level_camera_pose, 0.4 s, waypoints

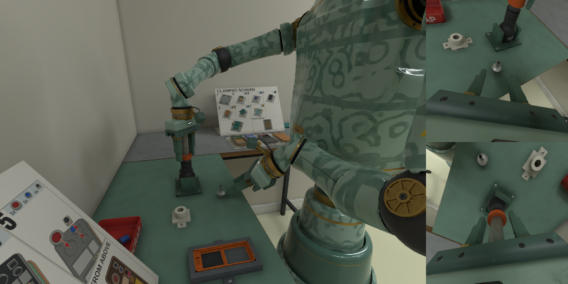R -95 254 604, 0 100 0, -56 0 -83, 50. L 57 322 522, -70 64 33, 43 0 90, 46. Base. Camera 374, -1 33 94, 100 2 0
R476563401500600500444500417050 L514580380430564533543500590046 B500500500

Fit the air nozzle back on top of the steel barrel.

R476563401501600500517500402050
